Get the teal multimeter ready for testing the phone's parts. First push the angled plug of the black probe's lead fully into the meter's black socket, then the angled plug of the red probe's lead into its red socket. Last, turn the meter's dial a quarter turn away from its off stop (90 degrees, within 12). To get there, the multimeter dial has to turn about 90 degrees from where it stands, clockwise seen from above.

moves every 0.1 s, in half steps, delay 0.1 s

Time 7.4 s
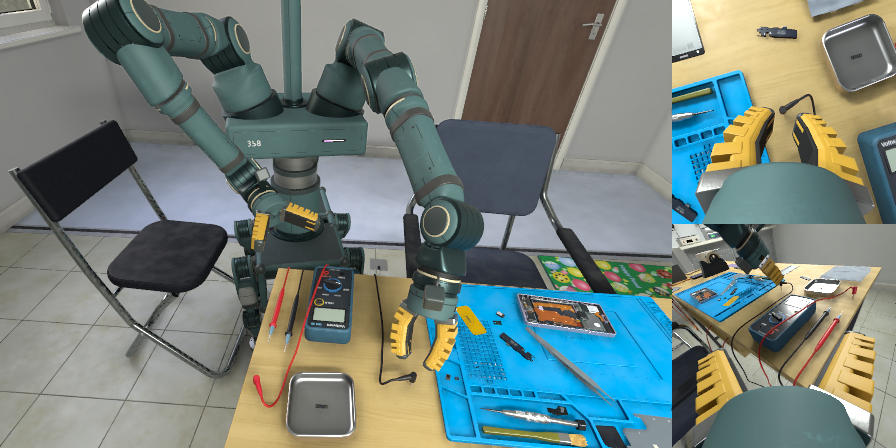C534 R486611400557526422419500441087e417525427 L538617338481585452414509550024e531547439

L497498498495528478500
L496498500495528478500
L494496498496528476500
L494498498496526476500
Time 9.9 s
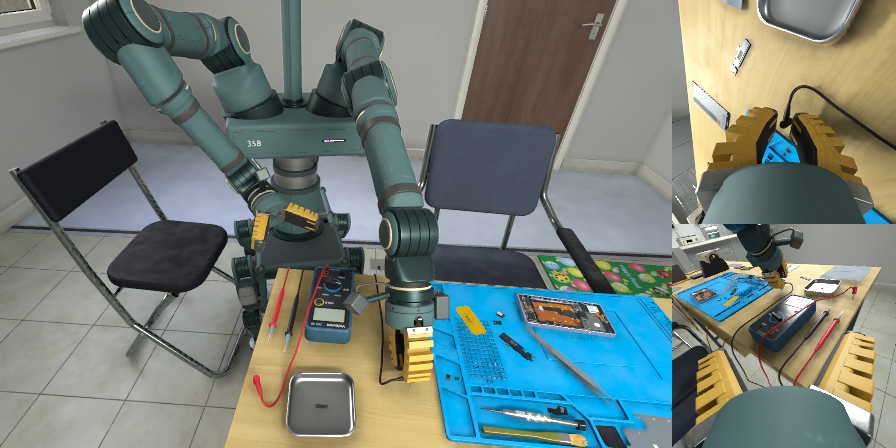C534 R486611400557526422419500441087e417525427 L535621334505585448484552584017e522551439

L500516500
L499510502503500499500
L498506506506500502500
L498502506506500502500
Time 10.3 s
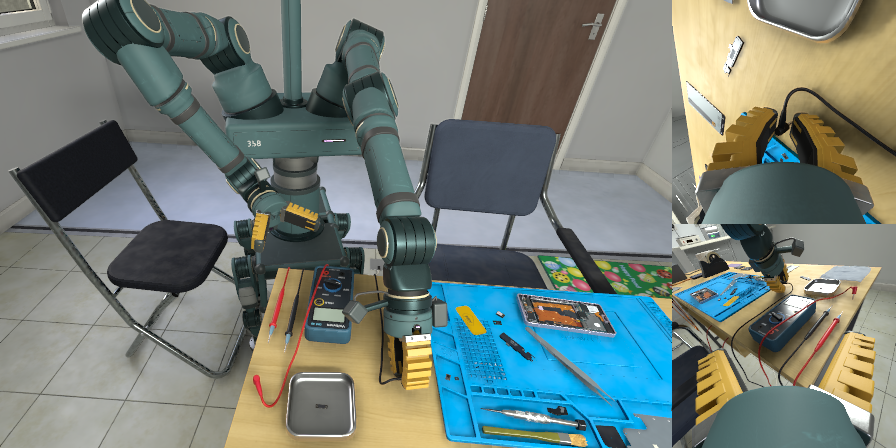C534 R485611400557526422419500441087e417525427 L535624334506586449484551584017e523557439

L498500503504500500500
hold
L501502503502500501500
hold
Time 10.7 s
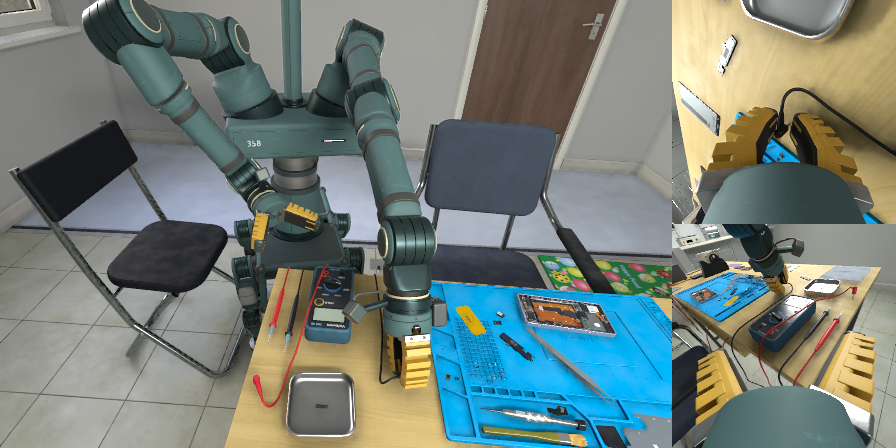C534 R485611400557526422419500441087e417525427 L534624335505587452484548586017e524559439

hold
hold
hold
hold
Le496512500
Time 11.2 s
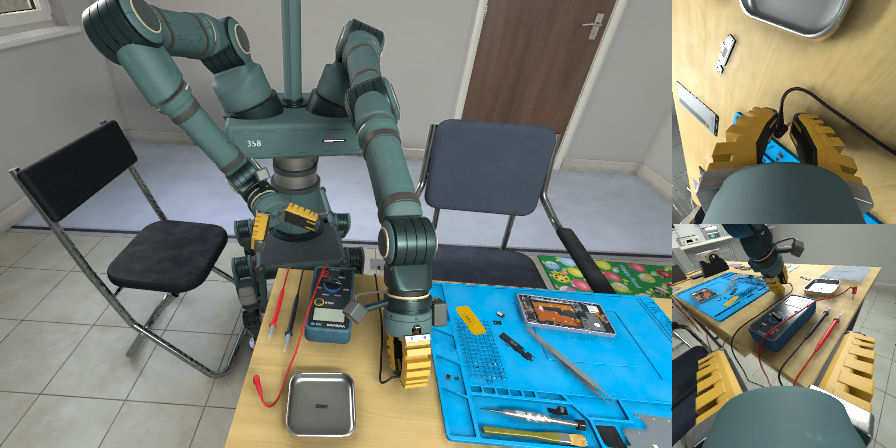C534 R485611400557526422419500441087e417525427 L535624335505588452484548586017e524558439

hold
L497500498
Le496506500
L503500499500500500482
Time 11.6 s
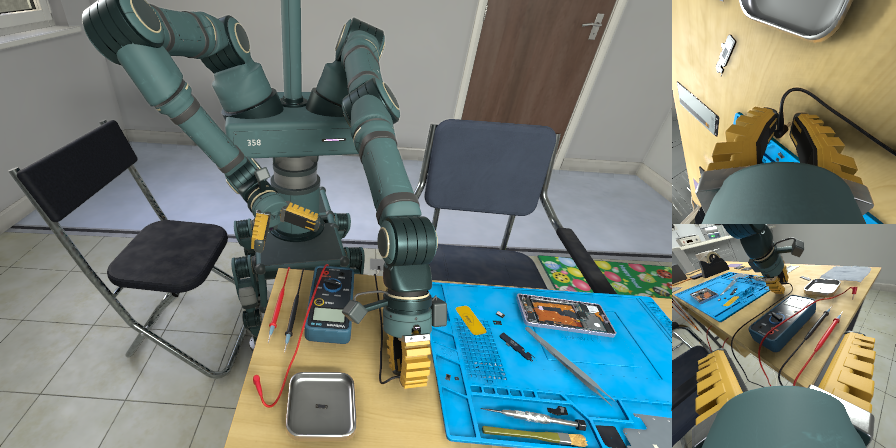C534 R485611400557526422419500441087e417525426 L534624335505588452484548586017e524560440

L504498498500492500500
L504496500503482499500e529530507
L502500504503484499500e524526506
hold
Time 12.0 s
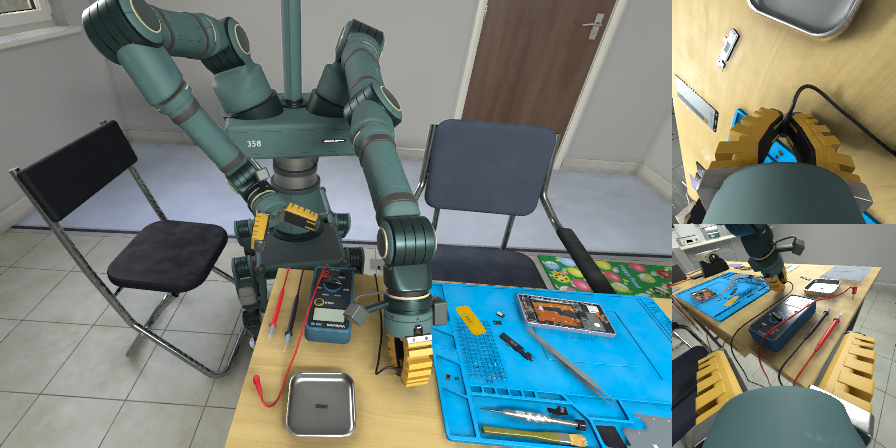C534 R486611400557526422419500441087e417525427 L535624335508588454478547585003e526563440

hold
hold
L500500500
hold
hold
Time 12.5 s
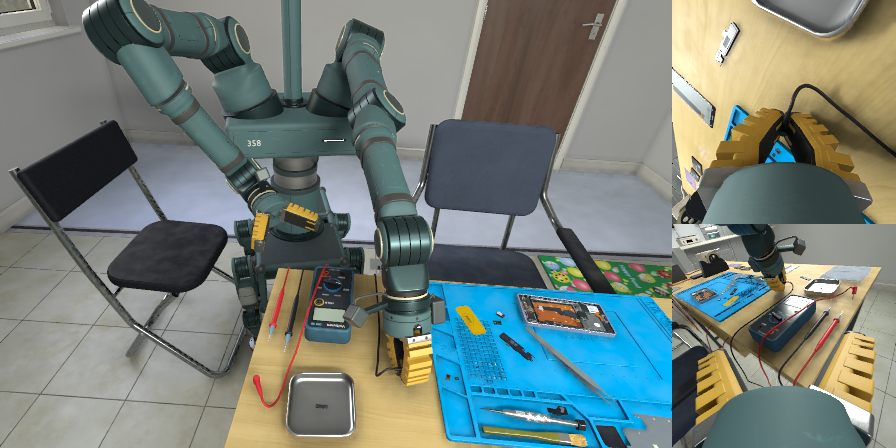C534 R485611400557526422419500441087e417525427 L535624335509588454476547585002e527564441

hold
L500496500
L500490500e491490496
L502482501e453458488
L498476506500502500500e428436489
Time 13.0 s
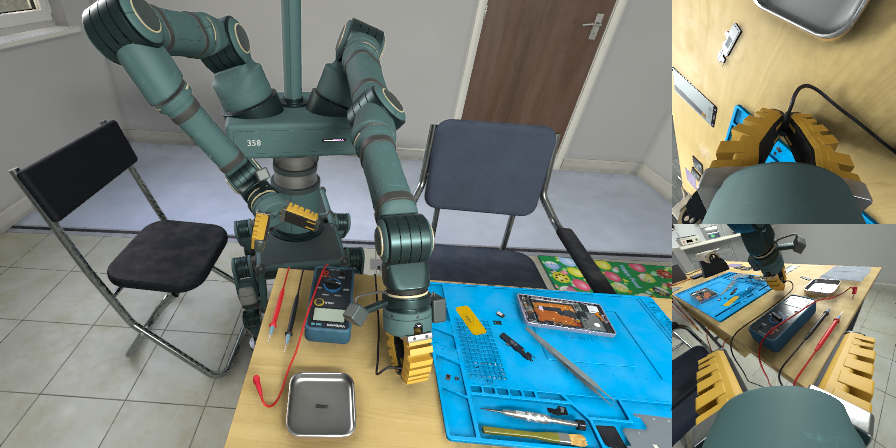C534 R486611400557526422419500441087e417525426 L535623335509589454476546585002e527564440

L496474509501502498500
L493478519502508497500
L493474522500516496500
L487476527502524494500
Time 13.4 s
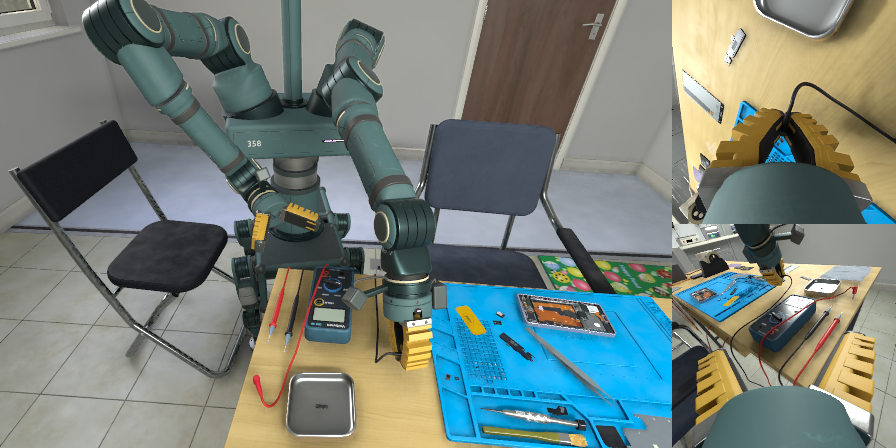C534 R486611400557526422419500441087e417525427 L534618338508588454480547586002e513551439

L488482530504530491500
L488486530504532491500
L488486530503532492500
L488486530503534492500
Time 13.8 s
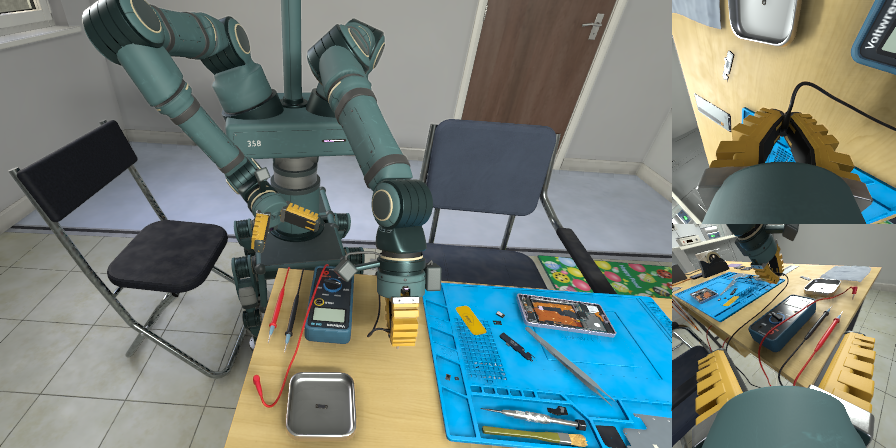C534 R486611400557526422419500441087e417525427 L531614344504589454503546589002e506537440

L487486532504536491500
R498500492501496498500 L487488532504534491500
R495502482499490497500 L487492532504534491500e496462509
R489506469499484497500 L488494530501534491500e500466507
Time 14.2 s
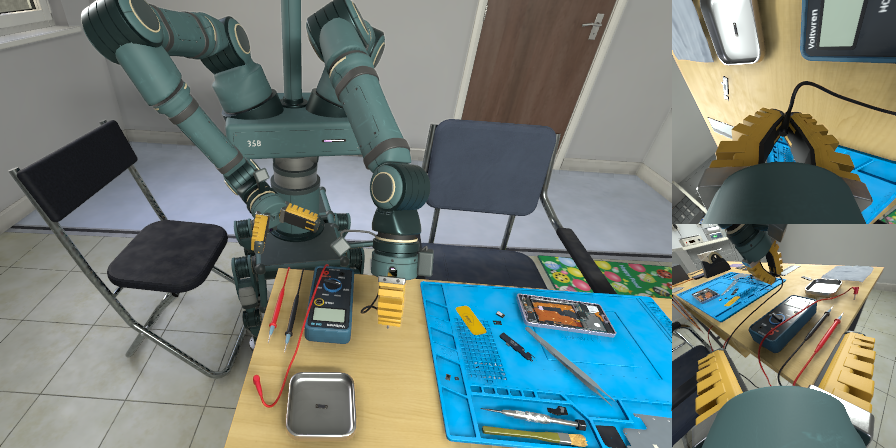C534 R485611399559526423421500439087e416525427 L528611351498590456529543586002e506526442

R485508457498476496500 L488494530501534491500
R480508449495470497500 L488494530503532492500
R476510442496466495500 L487494532504534491500
R475512439498464496500 L485494531504534491500
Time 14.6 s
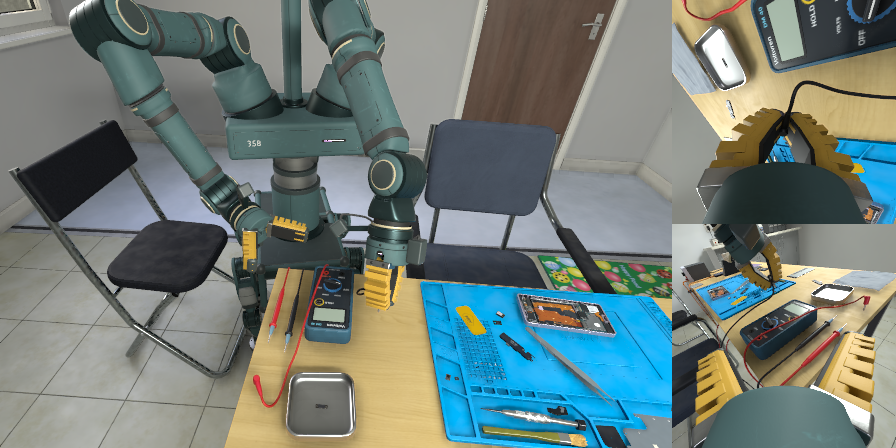C534 R482613389573522436434500425087e411526428 L526609358493590458552539576002e506518444

R474514438498462496500 L485494531504534491500
R478510445498466496500 L488496530503534492500
R481510452497472498500 L488496530503534492500
R488506464497478498500 L488494530503534492500
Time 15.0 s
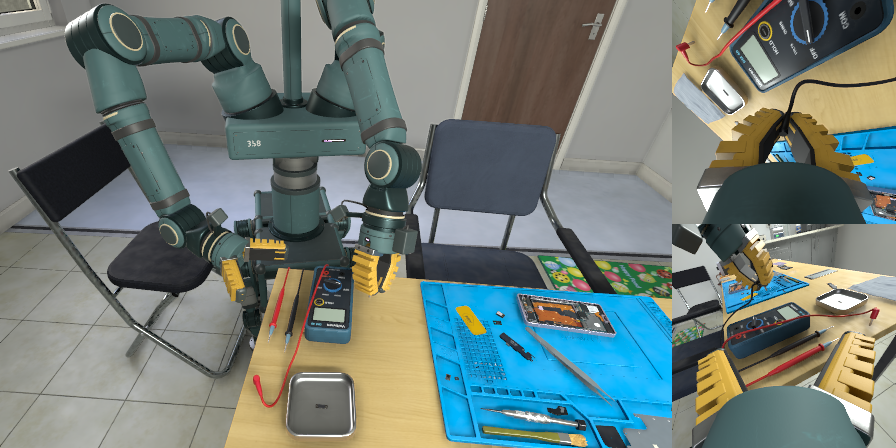C534 R477616376588519456456501410087e407531428 L522608365489592462573534560002e508511446

R492504478498486499500 L487494532502532489500
R497502491500494500500 L487496532502532489500
L488496530503532492500e499482509
R500500500 L488500530503534492500
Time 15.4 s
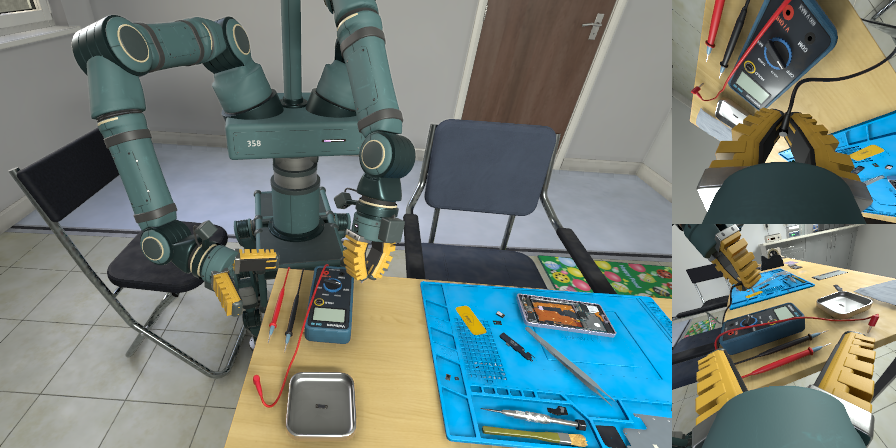C534 R475616371592518465464500407087e409535427 L519607372486593466588527540002e509506449

L488500530503534492500
L488502530503532492500
L487504532504534491500
L488504530502532489500
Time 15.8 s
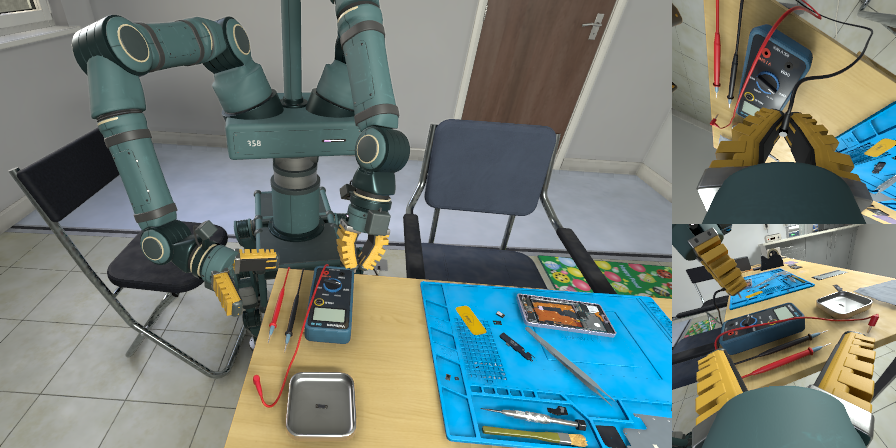C534 R475616371592518464464500407087e409535427 L516608379484595472597521516002e510502450

L489506528503530492500
L490510522502524494500
L494512517500518496500
L496512509501512498500
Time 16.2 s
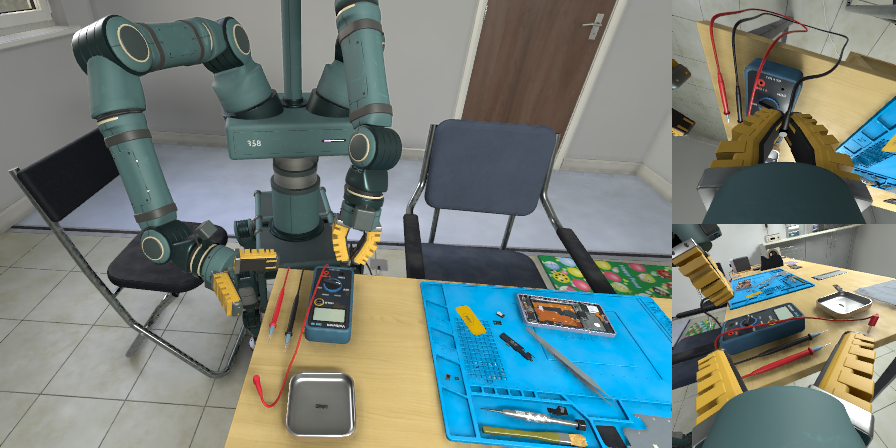C534 R475616371592518464464500407087e409535427 L514609384485596476599515496002e510500452

L498512503
L500510500
L500504500
hold
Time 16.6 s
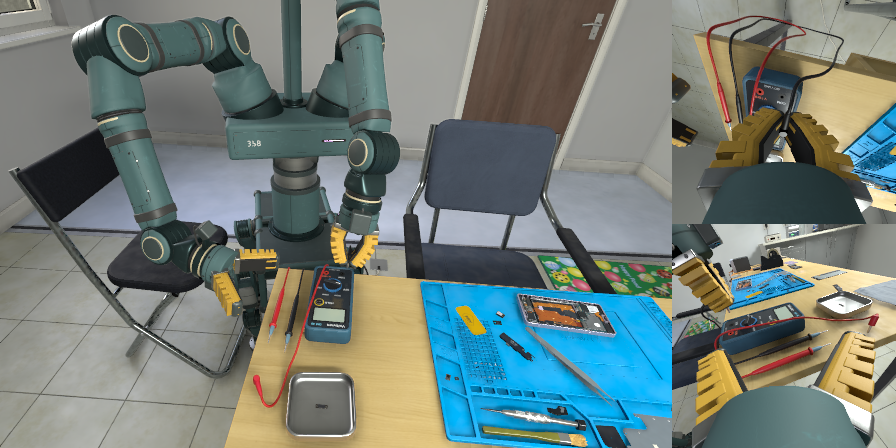C534 R475616371592518464464500407087e409535427 L514611385484596477599515492002e511501451

hold
hold
L496504502500500496500
L492508505500500493500
L488514507501500491500
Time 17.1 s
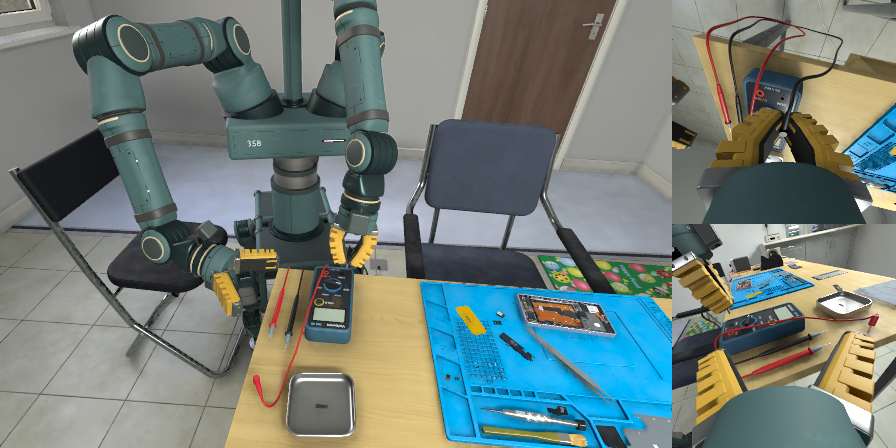C534 R475616371592518464464500407087e409535427 L513612385486596477599513492002e510501451

L486516507501500491500
L490516505500500493500
L496512502
L500510500501500498500
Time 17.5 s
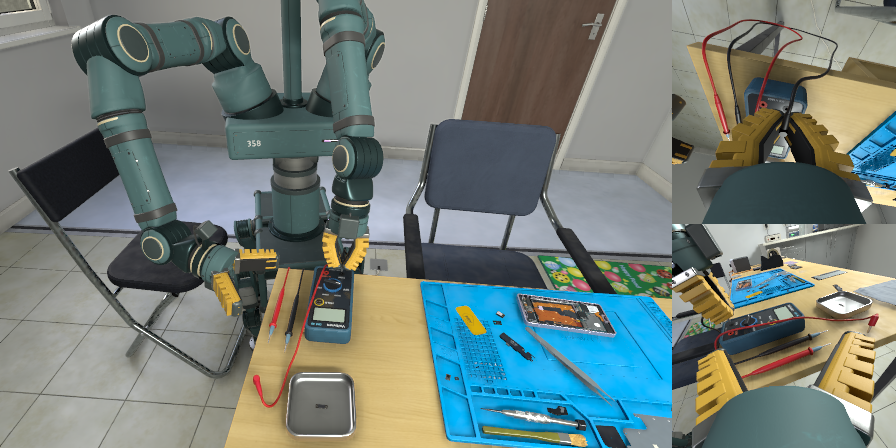C534 R475616371592518464464500407087e409535427 L511615387491597478599507492002e504503451

L501510498
L500508500
hold
L500502500
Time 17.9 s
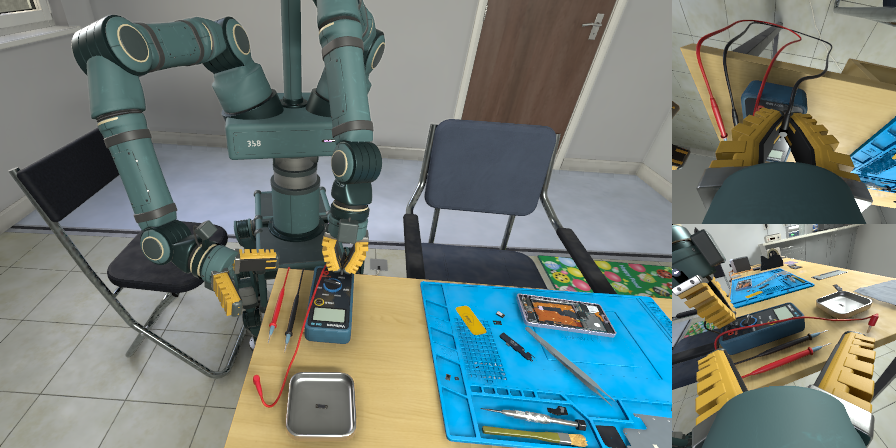C534 R475616371592518464464500407087e409535427 L511617387492597478599507493002e504505450

hold
hold
hold
L500504500
L500508500
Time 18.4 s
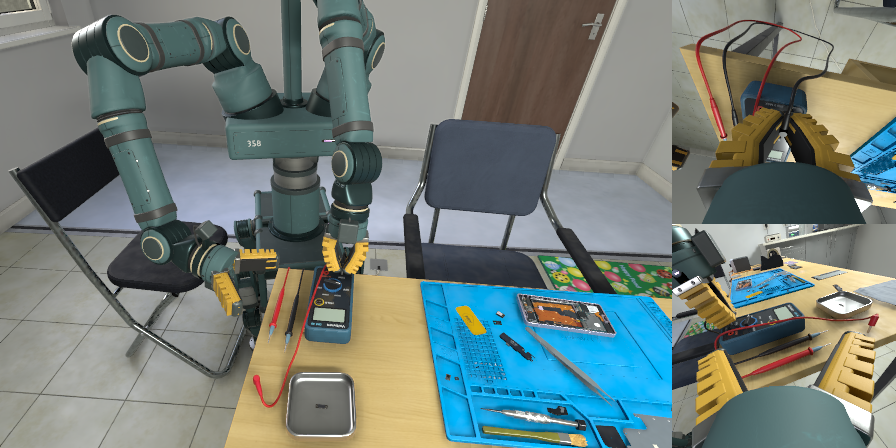C534 R475616371592518464464500407087e409535427 L511617387492597478599507493002e504505450

L500512500
L499516502
L497520501
L497524501
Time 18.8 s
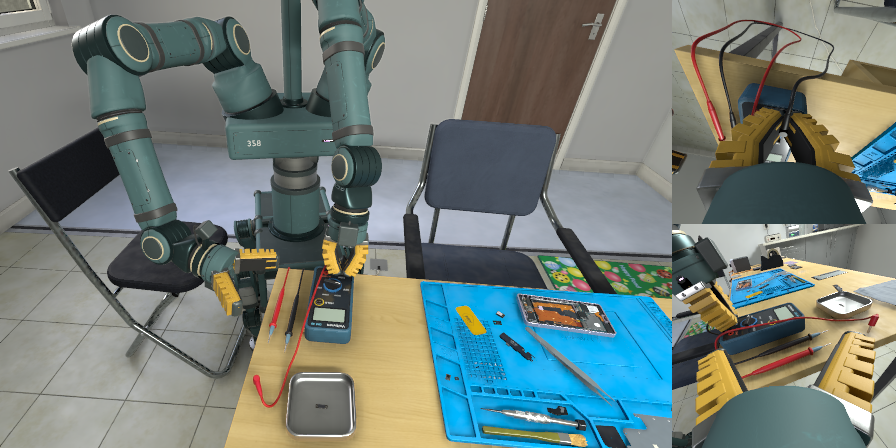C534 R475616371592518464464500407087e409535427 L511619387492597478600506493001e504506449

L499526502
L500528500
hold
hold
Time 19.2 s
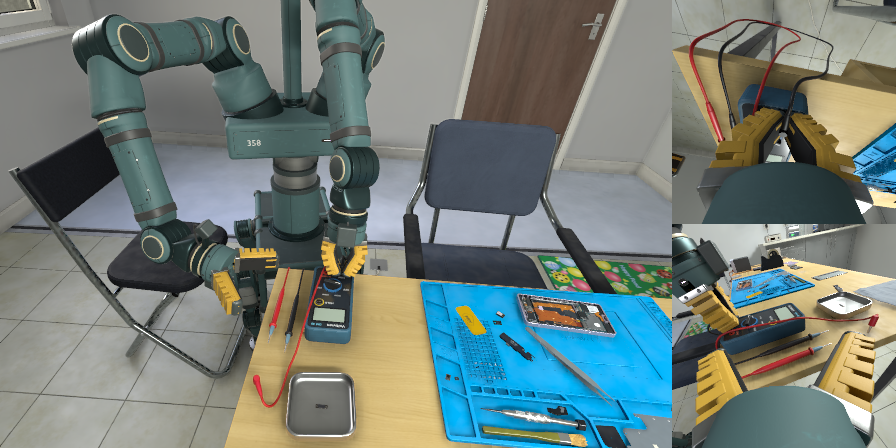C534 R475616372592518464464500407087e409535427 L511619387493597478600505493001e503507449

L502510501e507502497
L502496501500500504510e505492503
L502492501e505492503
Le507496500
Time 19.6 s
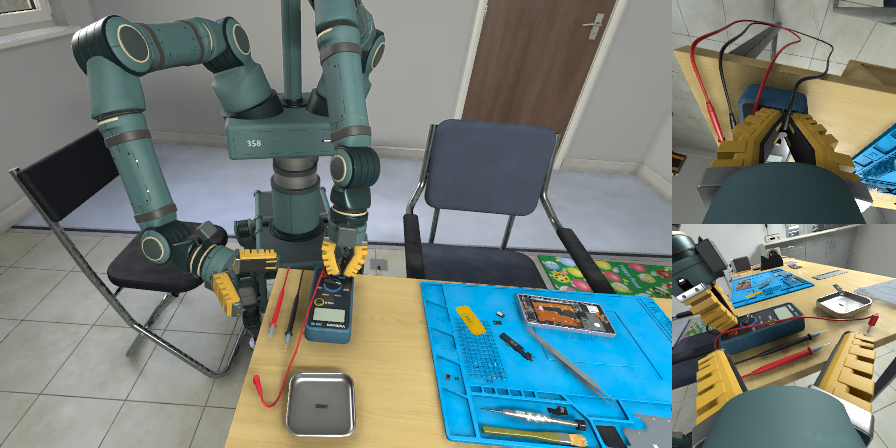C534 R475617371592518464464500407087e409535427 L511619387492597478600506492001e503506450

hold
hold
hold
hold
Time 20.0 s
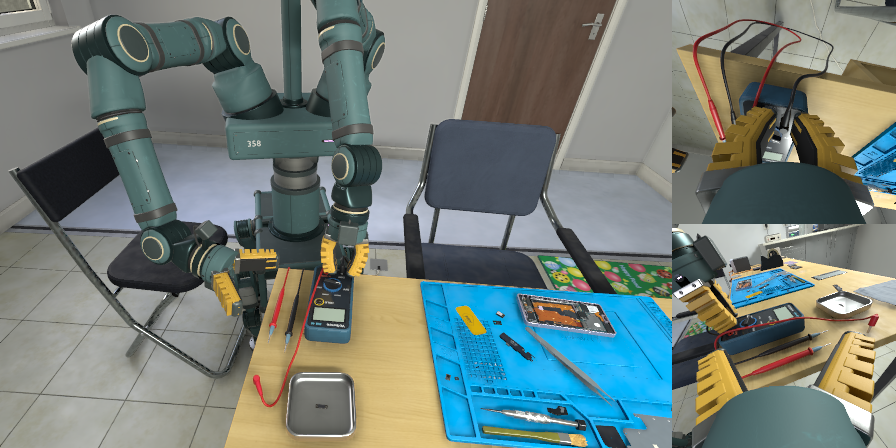C534 R475616371592518464464500407087e409535427 L511618387492597478599507493018e504505450

hold
L500498500
L500494500
L500486500
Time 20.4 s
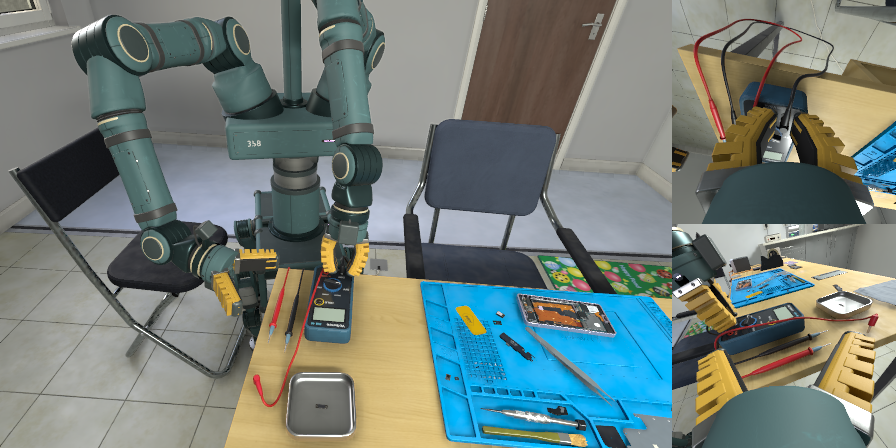C534 R475616371592518464464500407087e409535427 L511618387491597478599507493018e504505450

L500478500
L498472499503500499500
L494476498509500501500
L489482498515500503482
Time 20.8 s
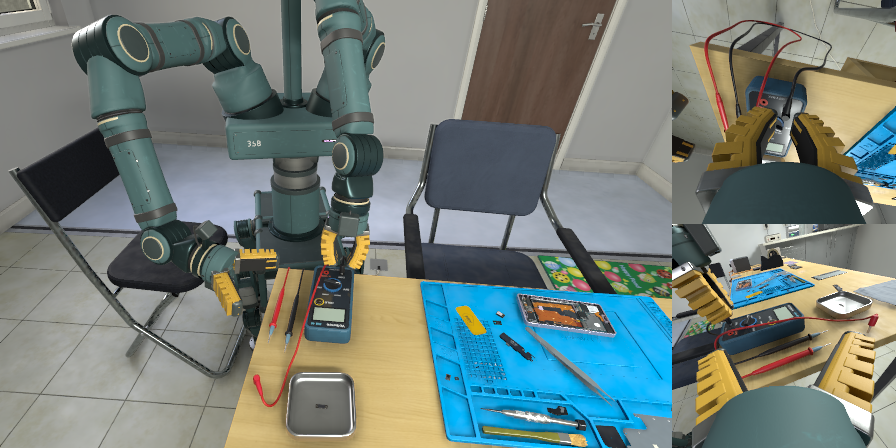C534 R475616371592518464464500407087e409535427 L511613387491597479599507493018e503503452

L486492500521500504500
L486498500526500505500
L486500500522502502500
L490502501516502501500
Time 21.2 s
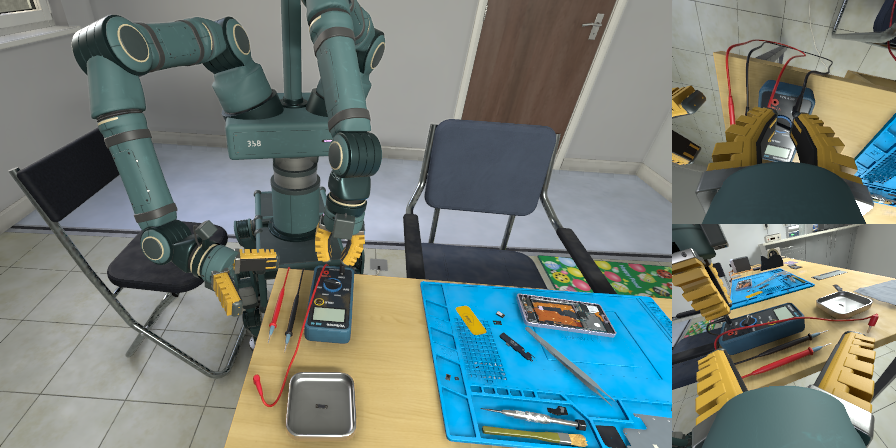C534 R475616371592518464464500407087e409535427 L508611387489599495599511494012e499506451

L496506500509500501500
L500510500
L500516500
L500518500
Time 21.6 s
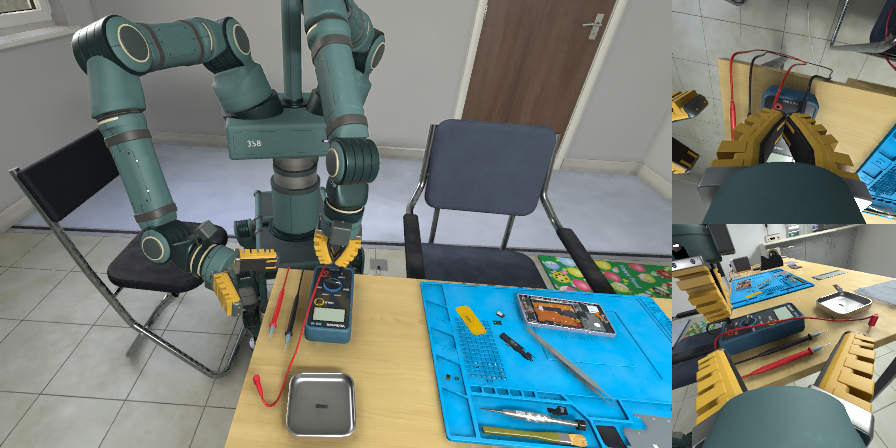C534 R475616371592518464464500407087e409535427 L507613387488599501599512494000e499510449

L500520500
L499524502
L498526503
L499526502
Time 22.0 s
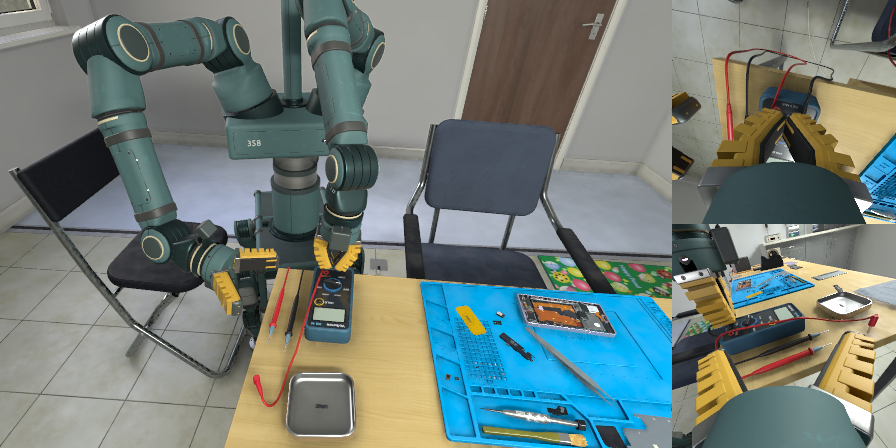C534 R475616372592518464464500407087e409535427 L507616386488599501599512494000e499511448

hold
L501522503
hold
hold
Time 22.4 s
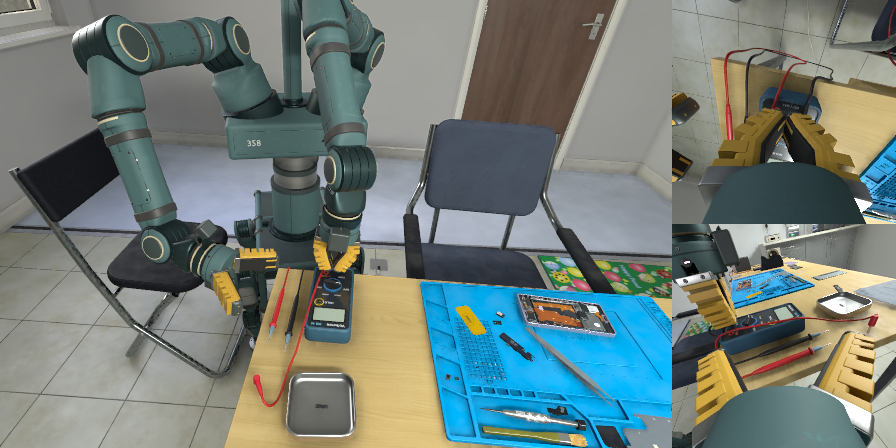C534 R475616372592518464464500407087e409535427 L506616386489599500599511494000e498512448

hold
L501504503
L501486503
L502470501
L500462500
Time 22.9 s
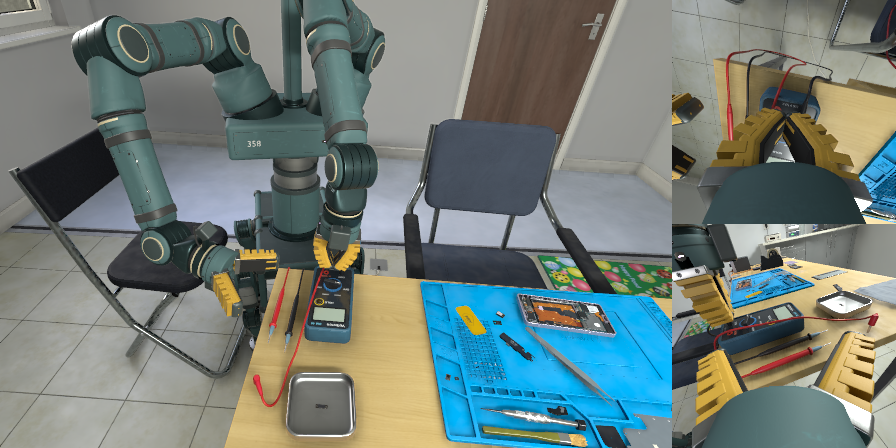C534 R475617371592518464464500407087e409535427 L507614387488599501599512494000e499511449

L500476500e495486508
hold
L500500500
hold
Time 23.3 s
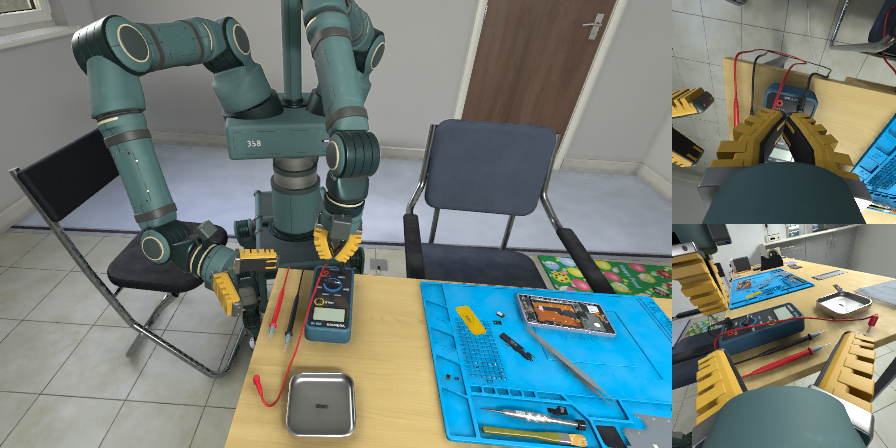C534 R475616371592518464464500407087e409535427 L507609387488599501599512494000e498508450

R500500500500500500460
R500498496502502501460 L503500499501496503500
R501496491507504504460 L507498497504492505500
R503492481511510509500 L514496497508486510500
R502488471514516516460 L518496498512480515500
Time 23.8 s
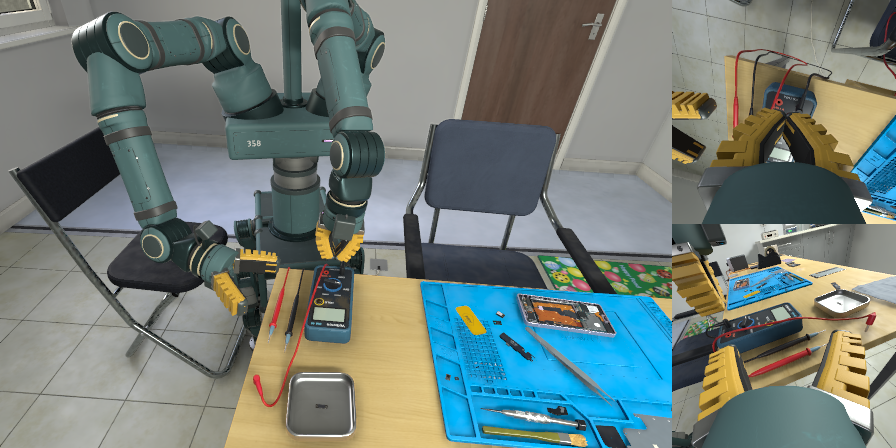C534 R475616370590521463461502408067e410534427 L508609386485599503599515499000e499508450

R503486466517518518468 L521496497515476517500
R504486464519520519500 L521494497515474517500
R505486463519520522500 L522494495515472517500
R503486462521522523500 L524494496516472520500
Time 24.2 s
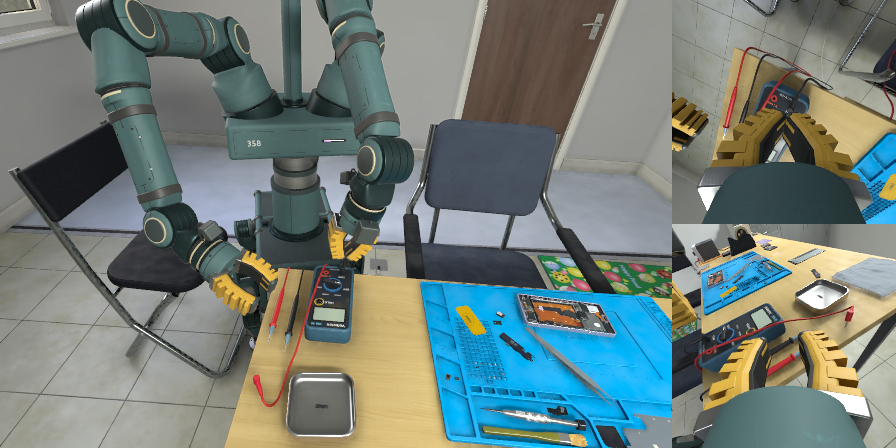C534 R476613362580538455448507415025e414526427 L512608386472596509595526519000e507510447

R503490462520522520500 L524494496516472520500
R503494462520520520500 L522494495516472520540
R502498463519520522500 L520498494516472520540
R504498464519520522500 L519502496516472520540
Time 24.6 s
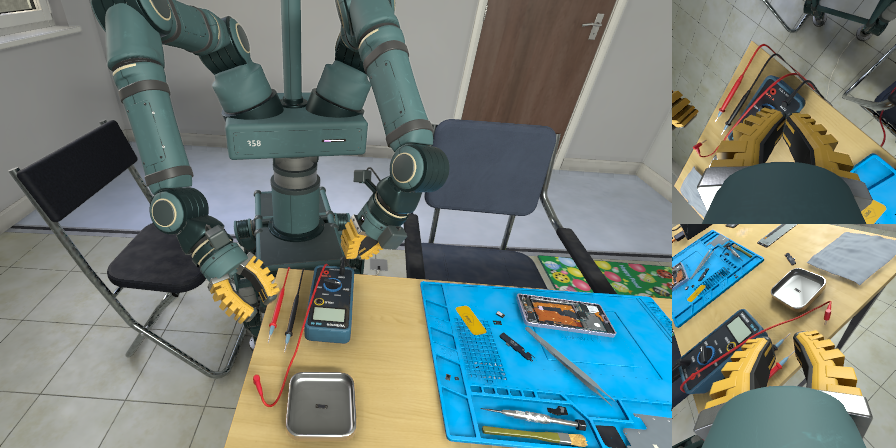C534 R477611354565557451434511425024e421519428 L517606385456589512583536542000e517513444

R504500464520522520500 L518504498516472520540
R503502462520522520500e599490502 L516506498516472520540e532526492
R503502462519522519500e624498507 L516508498517472518540
R504498460517522521500 L516508498517472518540
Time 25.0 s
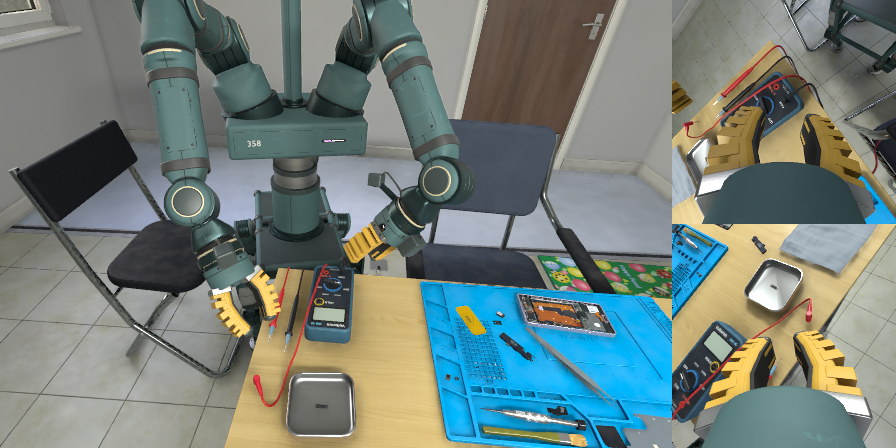C534 R477611346548573452422509438024e436516428 L521608384441580512566540563048e525518443

R503498462519522522500 L517506496516472520529
R504498464520522520500 L514508497516472520500
R504500464519522519500 L514508497516472520500
R505504467519520519500 L514508497516472520500
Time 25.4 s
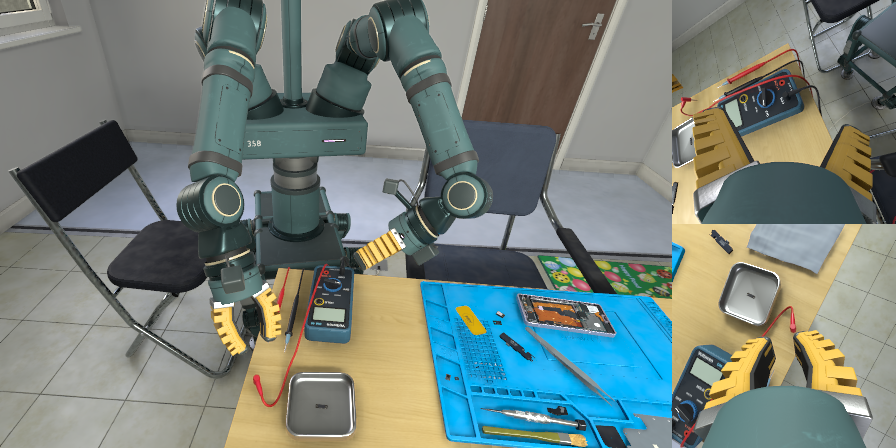C534 R478611337528586457412504452024e462522430 L524609384428569507545539580087e533523442

R505510474515516514500 L516508498517472518500
R503516481508512510500 L514508497517472518500
R500518488504506505500 L514506497514472519500
R502516497 L516508498514472519500
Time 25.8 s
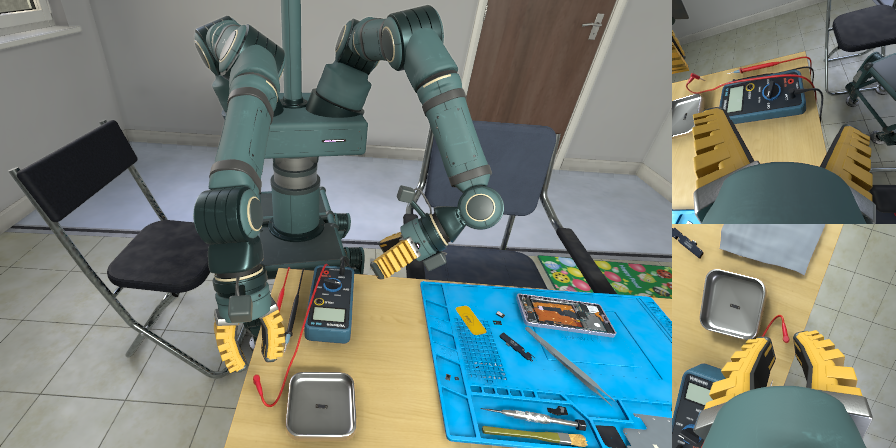C534 R479613332514592463408499462024e468537430 L528611383418557498521533592087e540527442

R499510497 L517508496516472520500
L517508496516472520500
L517506496516472520500
L516506498517472518500e519510503
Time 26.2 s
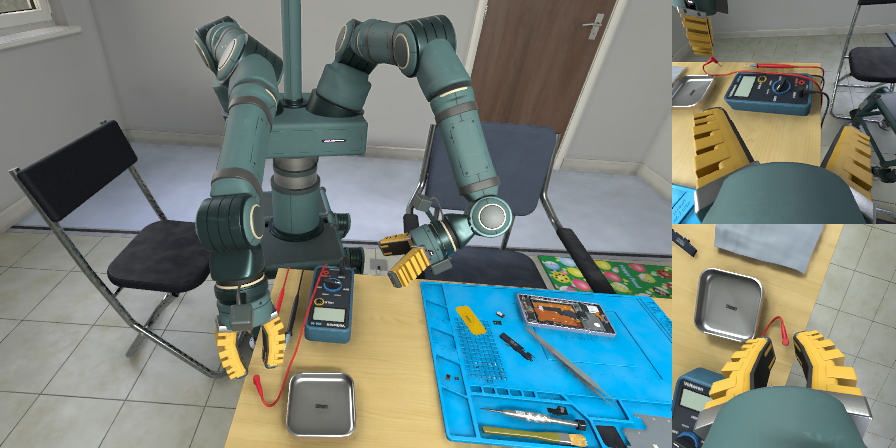C534 R479615332514592463408499462024e467541429 L531612382412546486496523597087e546530443

L514508497517472518500e514508504
L514508497515474517500
L516508498515474517500
L514506497514476516500
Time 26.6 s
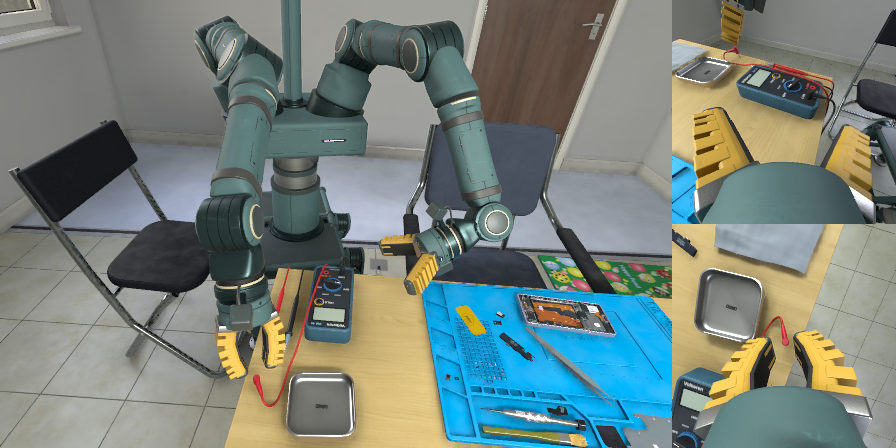C534 R479615332514592463408499462024e467541429 L534614382411536473474509596087e551533444

L508504498508484513500
L506504499505490508500
hold
L500500500502498501500
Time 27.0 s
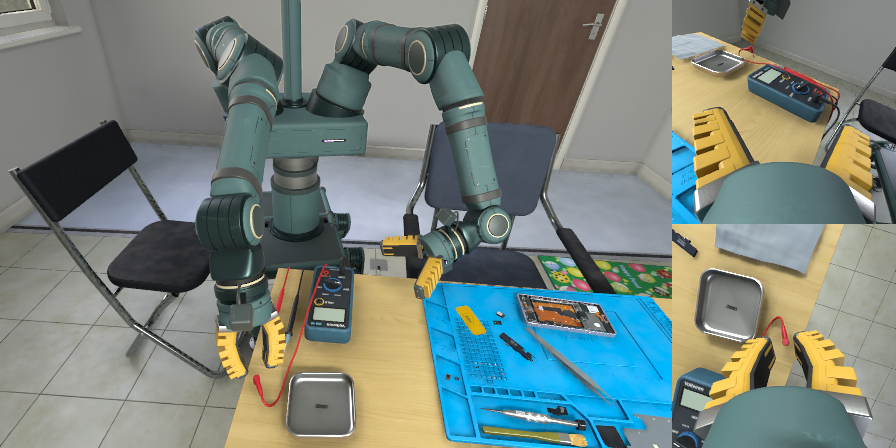C534 R479615332514592463408499462024e467541429 L536615381412531464463500593087e554534445

hold
hold
R500504500500500500492
R501510498
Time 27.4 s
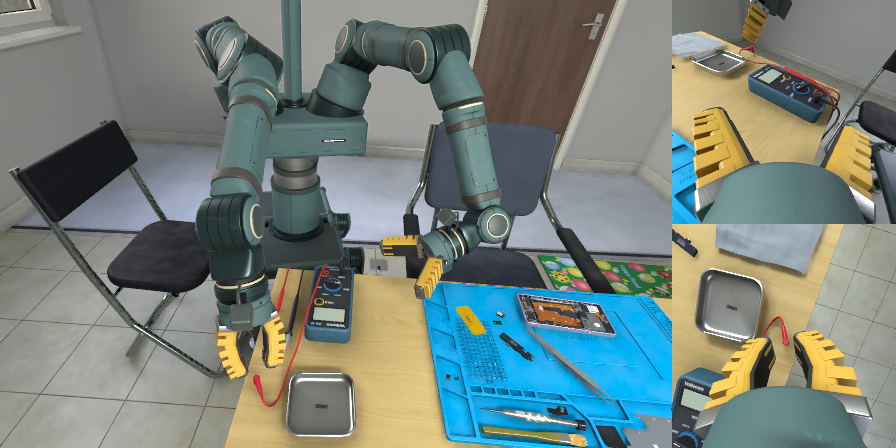C534 R479615332514592463408499462024e467541429 L536615381412531464462500593087e554534445

R500518496501498498500
R500524496
R500526496501500498500
R502522497501500498500
